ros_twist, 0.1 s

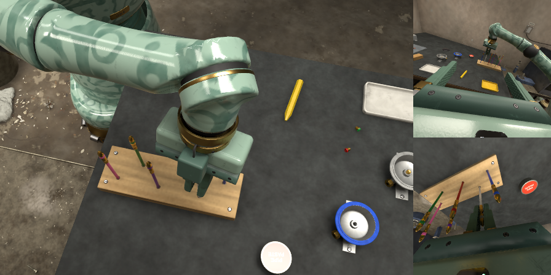R 733 -158 113, 14 -24 -96, 87 49 0, 9. L 455 260 240, 67 -74 -10, -74 -67 6, 110. Camera 861 -238 627, -32 24 -92, 60 80 0

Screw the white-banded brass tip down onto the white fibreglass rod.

right_twist: {linear: {x: 0.001, y: 0.012, z: 0.010}, angular: {x: -0.02, y: 0.02, z: 2.21}}
right_gripper: {position: 0.014}
left_twist: {linear: {x: -0.002, y: 0.005, z: 0.000}, angular: {x: 0.00, y: 0.00, z: 0.00}}
left_gripper: {position: 0.110}
